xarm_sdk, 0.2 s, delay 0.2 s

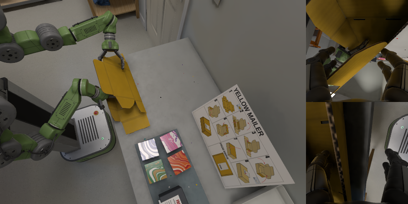R 363 -50 -12, 37 1 -93, -93 -2 -37, 126, tips 18 -72 147, 18 74 147, -18 74 146, -18 -72 148. L 429 89 107, -28 -79 -55, 96 -23 -16, 107, tips 18 63 146, 18 -59 147, -18 -60 146, -18 62 146. Base. Camera 447 -481 885, 16 34 -93, 93 -36 3
right.set_servo_cartesian([362.9, -50.2, -11.9, -158.4, 0.2, -88.8])
right.set_gripper_position(850)
right.move_thumb(18.3, -72.4, 147.4)
right.move_index(18.4, 73.8, 146.7)
right.move_middle(-18.4, 74.1, 146.5)
right.move_ring(-18.4, -72.4, 147.5)
left.set_servo_cartesian([428.7, 88.7, 106.7, -163.4, 55.3, 90.4])
left.set_gripper_position(719)
left.move_thumb(17.9, 63.3, 145.5)
left.move_index(18.4, -59.4, 147.1)
left.move_middle(-18.4, -60.3, 146.4)
left.move_ring(-18.4, 62.2, 146.0)
base.move(0.0, 0.0, 0.0)

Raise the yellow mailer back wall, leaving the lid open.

right.set_servo_cartesian([362.2, -50.4, -16.5, -160.0, 0.0, -88.6])
right.set_gripper_position(847)
right.move_thumb(18.3, -70.3, 147.4)
right.move_index(18.4, 74.1, 146.1)
right.move_ring(-18.4, -68.0, 148.5)
left.set_servo_cartesian([463.8, 86.5, 120.3, -160.9, 56.8, 99.9])
left.set_gripper_position(675)
left.move_thumb(18.9, 56.4, 147.5)
left.move_index(18.4, -59.7, 147.0)
left.move_middle(-18.4, -60.3, 146.8)
left.move_ring(-18.4, 60.1, 146.3)
base.move(0.1, -0.1, 0.0)
